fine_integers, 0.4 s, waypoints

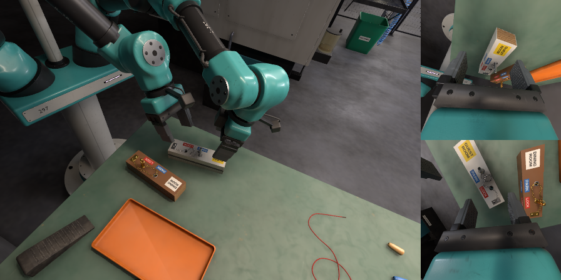R 673 -13 101, 46 2 -89, 5 -100 0, 61. L 776 50 83, -23 -14 -96, 54 -84 0, 85. Camera 941 -280 508, -34 56 -76, 78 62 11
67302,-1307,10057,-30412,-740,-7413,6100,77643,4982,8348,29187,8591,-3976,8500

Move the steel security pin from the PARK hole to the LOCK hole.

68118,-2773,9235,-28940,-7127,-6085,6100,79314,3483,6187,29796,7158,-3770,8500
